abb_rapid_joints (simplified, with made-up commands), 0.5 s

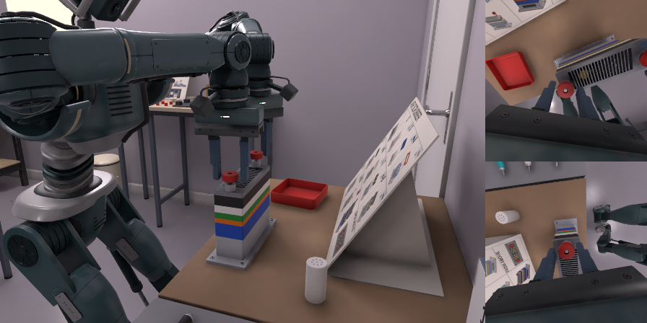R joints 110 51 -100 112 -77 90 152, 417 -208 173, 0 1 -100, -100 3 0, 39. L joints 113 1 -106 80 -64 80 30, 436 -66 174, 0 0 -100, -69 -72 0, 40. Torso joints 354. Base. Camera 573 -824 393, -20 93 -30, 98 21 -1
T_ROB_R: MoveAbsJ [109.6,51.4,-100.3,112.1,-76.7,89.8,151.6], v10, fine, tool0;
T_ROB_R: g_MoveTo 39.5;
T_ROB_L: MoveAbsJ [113.0,0.8,-105.7,80.4,-64.4,80.1,30.1], v10, fine, tool0;
T_ROB_L: g_MoveTo 40.2;
Set_torso [354.2];
Set_base [0.0,0.0,0.0];

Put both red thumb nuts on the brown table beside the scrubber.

T_ROB_R: MoveAbsJ [107.5,51.6,-97.7,112.2,-77.6,91.1,99.3], v30, fine, tool0;
T_ROB_R: g_MoveTo 20.5;
T_ROB_L: MoveAbsJ [118.4,-1.0,-112.5,80.4,-56.9,75.1,79.7], v60, fine, tool0;
T_ROB_L: g_MoveTo 20.3;
Set_base [-0.1,-0.2,0.0];
